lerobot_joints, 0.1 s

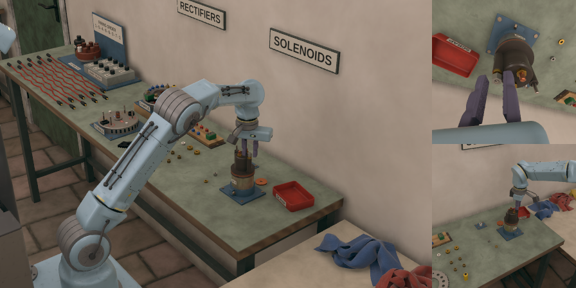R joints 8 40 26 73 -42 84 -41, 651 64 166, 0 0 -100, -57 82 0, 22. Torso joints 488. Camera -399 -1164 1080, 53 70 -48, 79 -61 -1
{"j1.pos": 8.3, "j2.pos": 39.8, "j3.pos": 26.2, "j4.pos": 73.2, "j5.pos": -41.6, "j6.pos": 84.3, "j7.pos": -41.1, "grip.pos": 31, "t1.pos": 488.4}

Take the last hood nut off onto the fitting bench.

{"j1.pos": 4.5, "j2.pos": 39.6, "j3.pos": 19.9, "j4.pos": 71.7, "j5.pos": -37.9, "j6.pos": 84.5, "j7.pos": -16.8, "grip.pos": 31, "t1.pos": 488.4}
